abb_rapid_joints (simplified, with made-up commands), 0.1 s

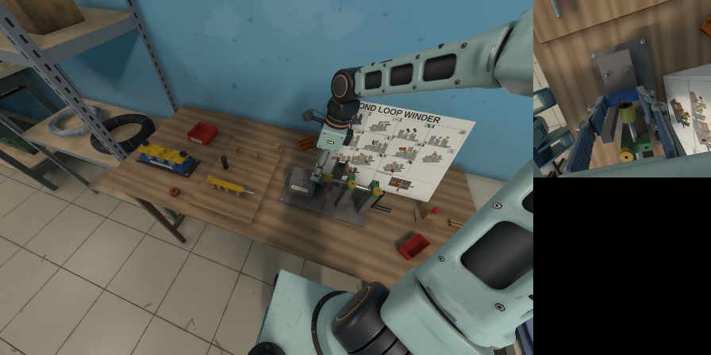R joints 32 32 63 111 -29 58 -47, 433 142 144, -5 5 -100, 100 0 -5, 55. Torso joints 343. Base. Camera -11 160 641, 56 21 -80, 34 -94 0
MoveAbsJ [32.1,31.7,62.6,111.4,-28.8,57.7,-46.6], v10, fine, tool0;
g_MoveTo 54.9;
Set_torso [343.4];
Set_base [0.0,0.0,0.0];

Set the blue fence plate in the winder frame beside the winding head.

MoveAbsJ [32.5,31.5,62.7,111.6,-28.7,57.7,-46.8], v20, fine, tool0;
g_MoveTo 45.5;
Set_base [0.0,-0.1,0.0];
